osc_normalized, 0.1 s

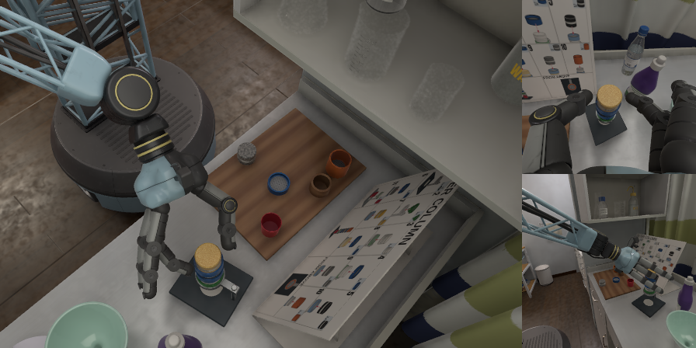R 766 -321 192, 79 -22 -57, -23 -97 5, 58, tips 0 -41 175, 30 109 169, 0 40 178, -30 107 169. Camera 968 -471 909, -28 39 -87, 74 67 6

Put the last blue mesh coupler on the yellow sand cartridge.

[-0.003, 0.001, 0.000, 0.000, 0.000, 0.000, 0.16, 0.000, 0.000, 0.000, 0.000, 0.022, -0.016, 0.000, 0.000, 0.000, 0.000, 0.018, -0.013]
